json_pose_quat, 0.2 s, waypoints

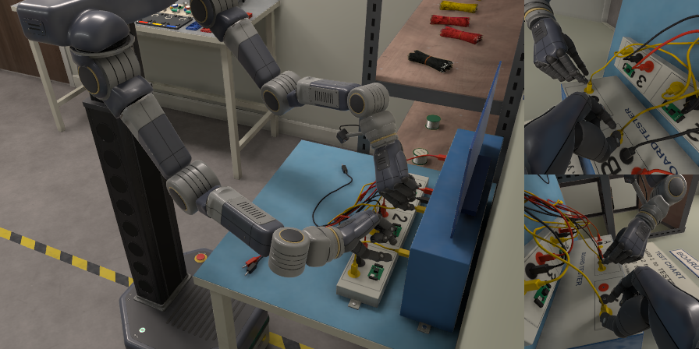R 695 -192 144, 72 31 -62, -3 91 42, 9, tips 15 30 124, 15 64 125, 6 44 74, -10 41 66, -22 39 59. L 700 -36 151, 64 24 -73, -7 96 26, 0, tips 18 -40 120, 16 -62 125, 7 -44 63, -10 -43 56, -22 -42 51. Base. Camera 850 -964 896, -39 70 -59, 89 45 -5
{"right": {"position": [0.695, -0.192, 0.144], "rotation": [0.384, 0.073, 0.897, 0.205], "gripper": 0.009, "thumb": [0.015, 0.030, 0.124], "index": [0.015, 0.064, 0.125], "middle": [0.006, 0.044, 0.074], "ring": [-0.010, 0.041, 0.066], "little": [-0.022, 0.039, 0.059]}, "left": {"position": [0.700, -0.036, 0.151], "rotation": [0.342, 0.012, 0.930, 0.135], "gripper": 0.000, "thumb": [0.018, -0.040, 0.120], "index": [0.016, -0.062, 0.125], "middle": [0.007, -0.044, 0.063], "ring": [-0.010, -0.043, 0.056], "little": [-0.022, -0.042, 0.051]}, "base": [0.000, 0.000, 0.000]}

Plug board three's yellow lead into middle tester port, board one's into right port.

{"right": {"position": [0.669, -0.198, 0.148], "rotation": [0.382, 0.119, 0.899, 0.177], "ring": [-0.010, 0.041, 0.065]}, "left": {"position": [0.678, -0.019, 0.154], "rotation": [0.340, -0.061, 0.925, 0.156], "gripper": 0.002, "thumb": [0.017, -0.034, 0.123], "middle": [0.007, -0.044, 0.066], "ring": [-0.010, -0.042, 0.059], "little": [-0.022, -0.041, 0.053]}}
